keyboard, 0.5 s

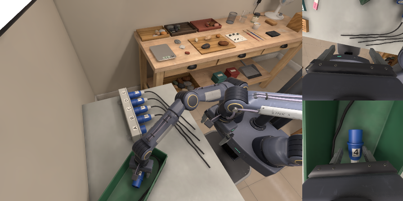R -38 853 186, -5 97 -23, -98 0 21, 62. L 283 591 303, 0 100 0, -45 0 89, 110. Camera 906, 1 78 63, 100 -2 0

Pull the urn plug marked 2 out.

R> d2 r89 w39 i1 e7 l1
